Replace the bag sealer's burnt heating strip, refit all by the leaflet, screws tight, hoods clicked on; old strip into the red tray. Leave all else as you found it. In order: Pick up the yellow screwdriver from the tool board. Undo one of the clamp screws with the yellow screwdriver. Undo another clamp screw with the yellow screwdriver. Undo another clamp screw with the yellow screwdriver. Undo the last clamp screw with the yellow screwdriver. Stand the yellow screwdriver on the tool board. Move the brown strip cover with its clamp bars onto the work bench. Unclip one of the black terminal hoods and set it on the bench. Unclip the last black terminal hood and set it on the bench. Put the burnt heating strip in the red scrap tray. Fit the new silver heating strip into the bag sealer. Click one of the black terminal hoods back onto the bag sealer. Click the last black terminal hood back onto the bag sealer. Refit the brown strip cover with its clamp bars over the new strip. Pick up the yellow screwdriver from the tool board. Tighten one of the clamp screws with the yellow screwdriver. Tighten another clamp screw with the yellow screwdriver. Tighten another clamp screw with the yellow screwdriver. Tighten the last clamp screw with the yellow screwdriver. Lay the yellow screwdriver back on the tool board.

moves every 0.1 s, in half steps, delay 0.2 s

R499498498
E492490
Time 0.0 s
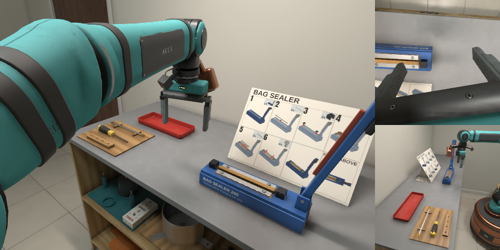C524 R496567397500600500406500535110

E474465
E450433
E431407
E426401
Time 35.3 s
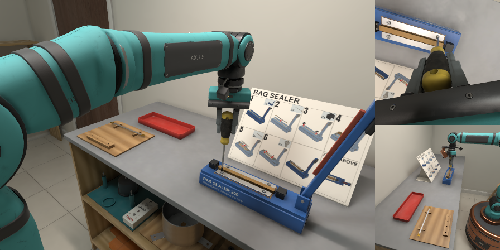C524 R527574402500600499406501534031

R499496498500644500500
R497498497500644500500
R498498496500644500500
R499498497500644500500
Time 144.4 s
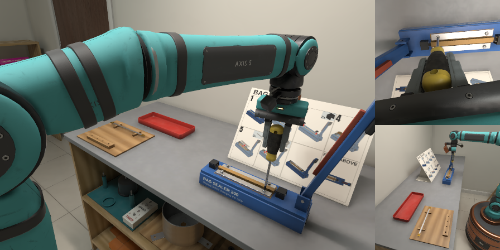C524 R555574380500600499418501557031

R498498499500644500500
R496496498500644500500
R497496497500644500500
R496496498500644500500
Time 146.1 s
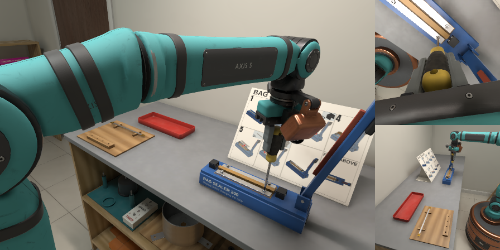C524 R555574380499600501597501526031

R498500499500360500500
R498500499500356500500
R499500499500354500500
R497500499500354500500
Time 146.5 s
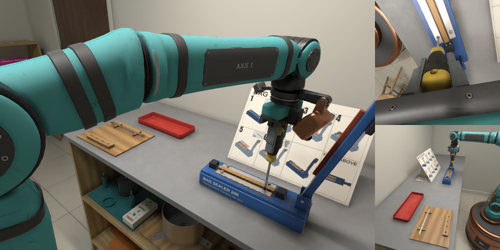C524 R555574380498600500561501579031

R497500499500354500500
R496500499500354500500
R496500500500354500500
R496500499500354500500
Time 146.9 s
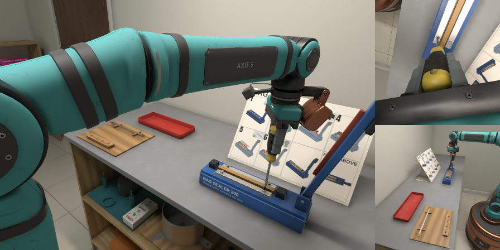C524 R555574380499600499485501599031

R498500499500354500500
R498500499500354500500
R497500500500354500500
R497500499500354500500
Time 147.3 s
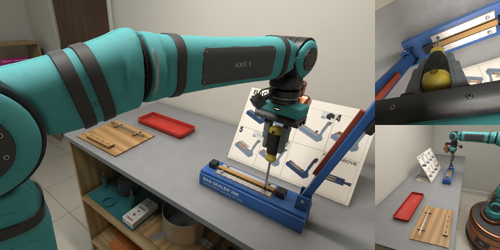C524 R555574380500600498424501565031

R497500499500354500500
R498500498500352500500
R496500498500352500500
R496500499500354500500
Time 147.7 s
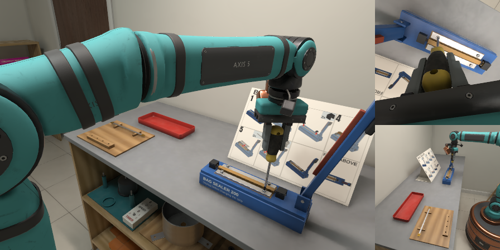C524 R555574380501600499402501481031

R496500498500354500500
R498500499499354502500
R497500500498354501500
R497500499498354501500
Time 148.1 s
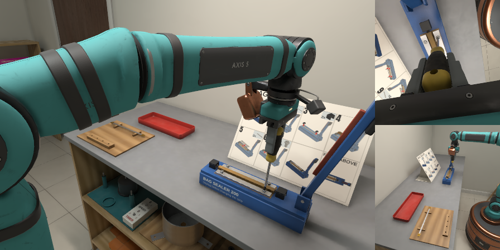C524 R554574380502600500446501416031

R498500499500356500500
R496496498500390500500
R496488497
R496486499500508500500
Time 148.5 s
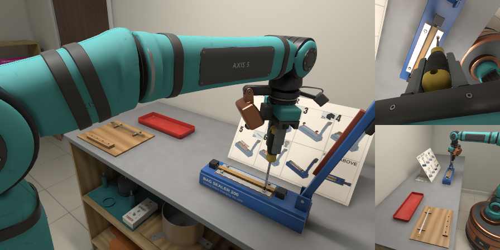C524 R555574380501600501514501401031

R496488499500572500500
R498494499500616500500
R498498499500636500500
R498500500500640500500
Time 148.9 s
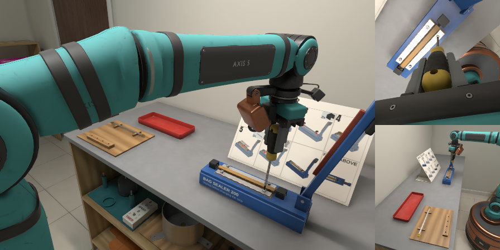C524 R554573380501600501518500402031

R498500498502642500500
R497498499502642499500
R497496499502644499500
R497496500500644500500
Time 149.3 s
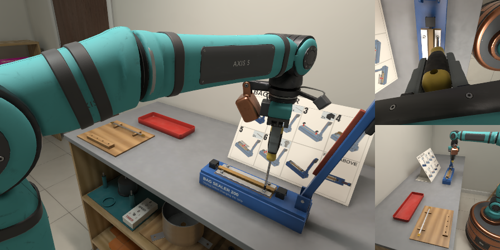C524 R555574380501600500443500418031

R497496500500644500500
R498498499500644500500
R498498499501644498500
R498498498500644498500
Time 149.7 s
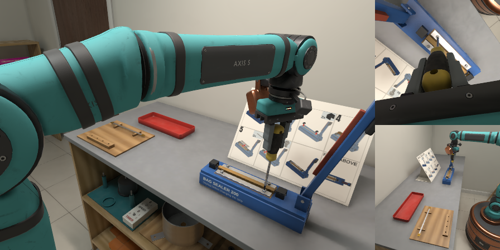C524 R555573380500600499401500484031

R498496498500644498500
R499496498500644500500
R499496498500644500500
R499498499500644500500
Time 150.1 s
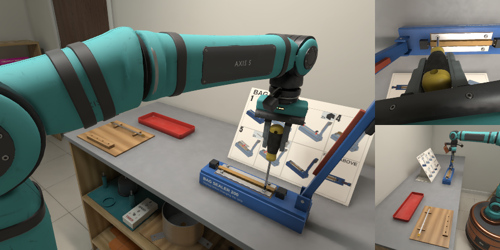C524 R555573380500600499420501561031

R497498498500644500500
R496498498500644500500
R497496497500644500500
R496496498500644500500
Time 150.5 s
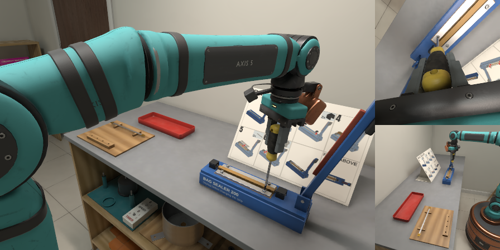C524 R555574380499600499489501599031

R498496498500642500500
R497496499500642500500
R497498499500642500500
R497500497500616500500
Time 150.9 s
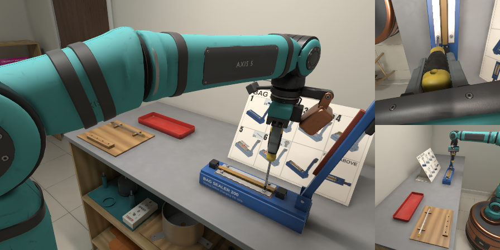C524 R555573380499600501564500577031

R497504498500572500500
R496506498500506500500
R498504499500440500500
R498502499500392500500
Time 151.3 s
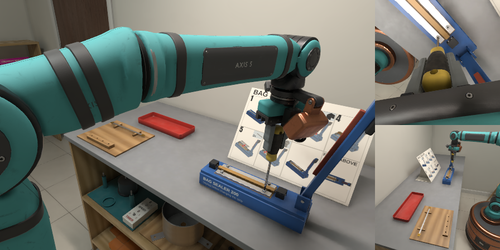C524 R555574380499600501596500528031

R498500499499366502500
R498500499500358500500
R499500499500356500500
R497500500500354500500
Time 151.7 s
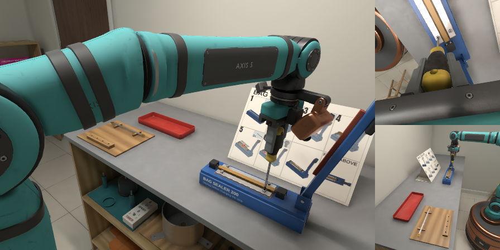C524 R555574380498600500567501575031

R497500499500354500500
R498500499500354500500
R498500498500354500500
R496500499500354500500
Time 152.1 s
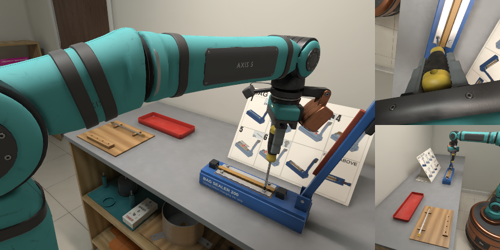C524 R555574380498600499503501600031

R496500499500354500500
R497500501500354500500
R497500500500354500500
R497500499500354500500
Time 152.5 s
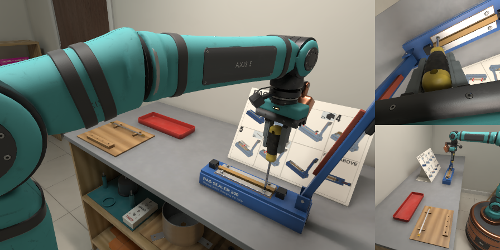C524 R555574380500600499423501563031

R497500499500354500500
R498500498500354500500
R498500498500354500500
R496500499500354500500
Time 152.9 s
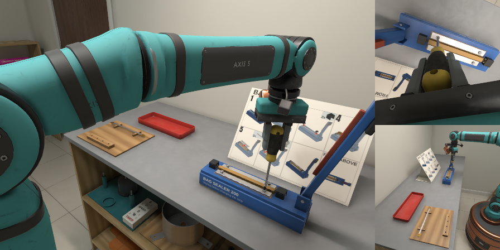C524 R555574380501600499401501488031

R496500498500354500500
R497500498500354500500
R499500499499354501500
R497500499498354501500
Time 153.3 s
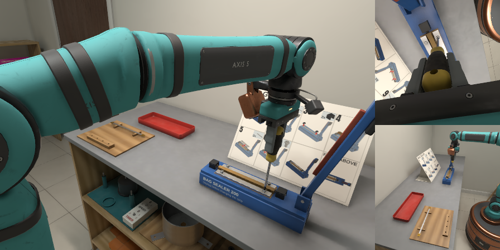C524 R554574380502600500440501420031

R497500499498354501500
R496500499500376500500
R496500498500418500500
R496500499500458500500
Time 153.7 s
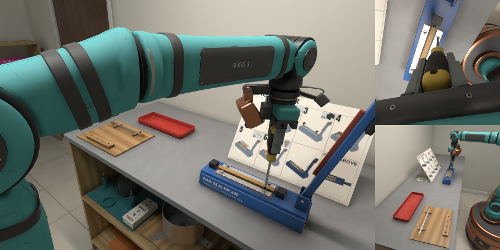C524 R555574380501600501516500401031

hold
hold
hold
R496494498
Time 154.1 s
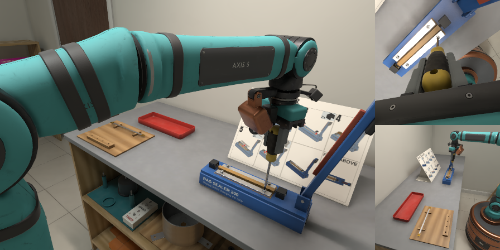C524 R555574380501600501541500409031

R496488498499506502500
R496486498499544502500
R496488498500588500500
R498494499500624500500
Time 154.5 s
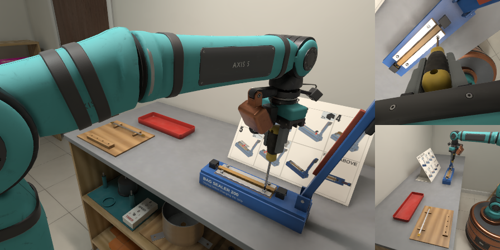C524 R554574380501600501540500408031

R498500500500638498500
R498500500502642500500
R498500500502642500500
R497498499502644499500
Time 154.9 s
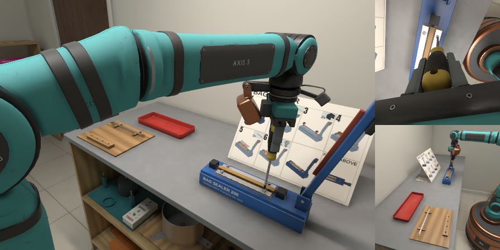C524 R555573380501600500466500406031

R497498499500644500500
R499496499500644500500
R498496499500644500500
R498496499501644498500
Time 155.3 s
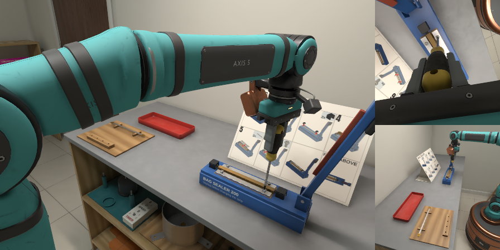C524 R555573380500600499409500459031

R498498500500644498500
R498498498500642498500
R498498498500642500500
R499496498500644500500
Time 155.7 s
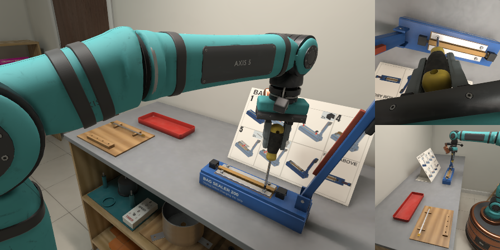C524 R555573380500600499407501538031

R499496498500644500500
R497496497500644500500
R497498498500644500500
R496498499500644500500
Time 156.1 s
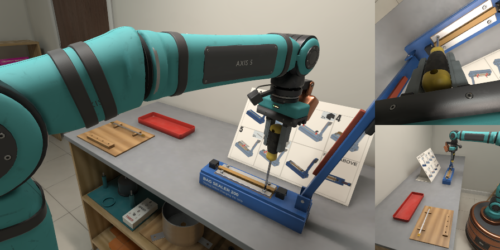C524 R555573380499600499463500593031

R496498499500644500500
R498496498500644500500
R497496497500644500500
R497496497500644500500
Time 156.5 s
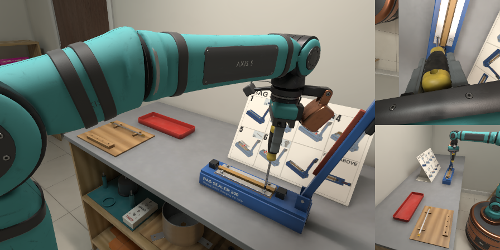C524 R555573380499600500542500591031

R496496498500640500500
R497500500500608500500
R498506499
R498506499499490502500
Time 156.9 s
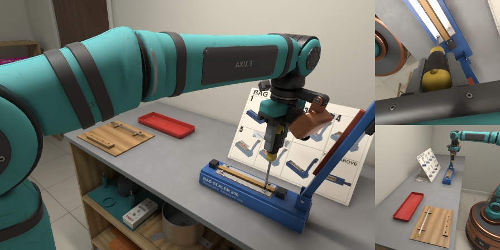C524 R555573380499600501593500537031

R498504499500426500500
R498500499500382500500
R498500499500360500500
R498500499500354500500
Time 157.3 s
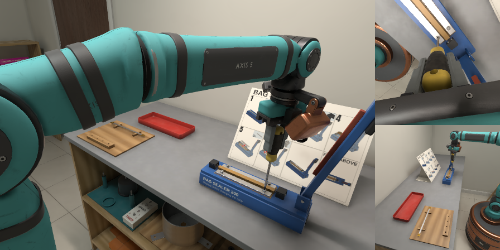C524 R555574380499600501583501556031

R497500500500350500500
R497500499500350500500
R497500499500350500500
R498500498500352500500
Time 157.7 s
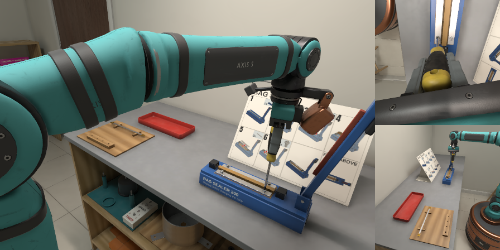C524 R555574380498600499516501599031

R496500498500352500500
R496500499500350500500
R496500498500350500500
R497500500500350500500
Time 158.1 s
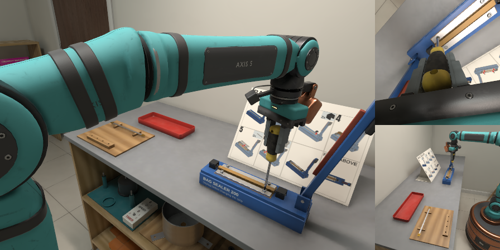C524 R555574380499600499439501579031

R497500500500350500500
R497500499500350500500
R498500499500350500500
R498500498500352500500
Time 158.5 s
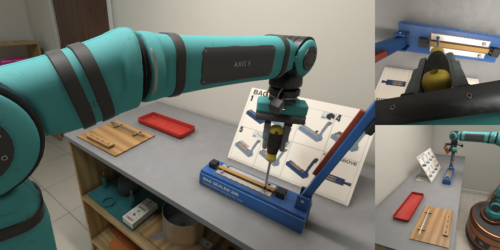C524 R555574380501600499400501508031

R496500498500352500500
R496500499500352500500
R497500498500350500500
R496500499499350501500
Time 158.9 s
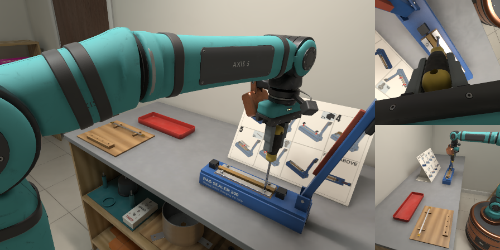C524 R555574380502600500426501432031

R497500500498350501500
R497500499498352501500
R498500498500384500500
R498500498500428500500
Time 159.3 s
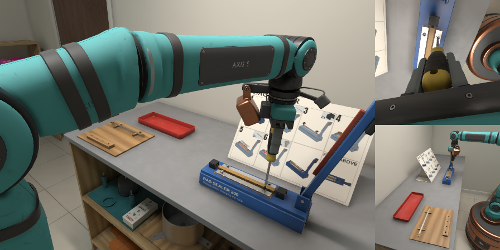C524 R555574380501600501500501400031

hold
hold
hold
hold
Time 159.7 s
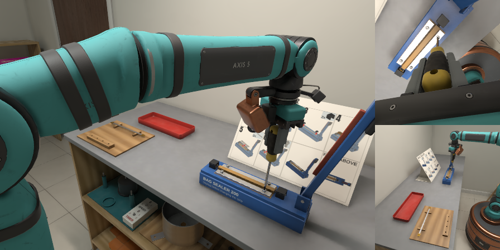C524 R555574380501600501530501405031

R496492499
R496484499
R496470499
R494458498
R486458504
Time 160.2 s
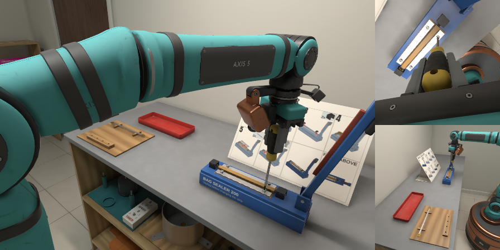C524 R554572380501600501531500405031

R473464512
R447476527501496498500
R421484544503494499500
R393492558503492499500
